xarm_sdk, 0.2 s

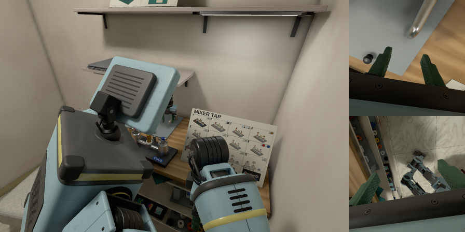R 299 -301 218, 0 0 -100, -77 -63 0, 110. L 557 341 79, 0 -1 -100, 76 -65 0, 55. Base. Camera 80 -499 687, 46 73 -51, 85 -52 1
right.set_servo_cartesian([299.1, -301.2, 218.0, 179.9, 0.0, -50.8])
right.set_gripper_position(850)
left.set_servo_cartesian([557.3, 341.0, 79.0, 179.9, 0.4, 49.4])
left.set_gripper_position(428)
base.move(0.0, 0.0, 0.0)

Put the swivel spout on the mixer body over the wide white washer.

right.set_servo_cartesian([299.0, -301.4, 217.8, 179.9, 0.0, -50.8])
left.set_servo_cartesian([595.8, 378.6, 85.0, 179.7, -0.1, 43.9])
base.move(-0.2, 0.2, 0.0)
